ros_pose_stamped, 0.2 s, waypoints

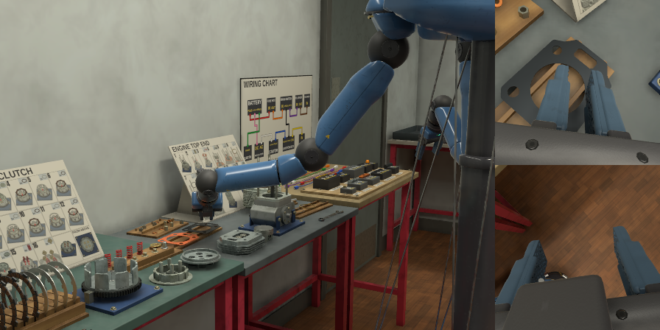R 363 -389 995, 44 -27 -86, -26 -95 17, 70. L 589 483 845, 64 -42 -64, -54 -84 0, 20. Base. Camera -1066 1634 1349, 77 -62 -17, -62 -78 0
right_pose: {position: {x: 0.3629, y: -0.3894, z: 0.9954}, orientation: {x: 0.957, y: -0.106, z: 0.243, w: 0.115}}
right_gripper: {position: 0.0700}
left_pose: {position: {x: 0.5888, y: 0.4832, z: 0.8446}, orientation: {x: 0.869, y: -0.256, z: 0.406, w: 0.121}}
left_gripper: {position: 0.0200}
base: {forward: 0.0000, left: 0.0000, turn_left: 0.000}

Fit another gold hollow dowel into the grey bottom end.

right_pose: {position: {x: 0.3627, y: -0.3892, z: 0.9956}, orientation: {x: 0.957, y: -0.106, z: 0.242, w: 0.116}}
left_pose: {position: {x: 0.5886, y: 0.4834, z: 0.8446}, orientation: {x: 0.869, y: -0.256, z: 0.406, w: 0.121}}
base: {forward: 0.0331, left: 0.0162, turn_left: 0.024}
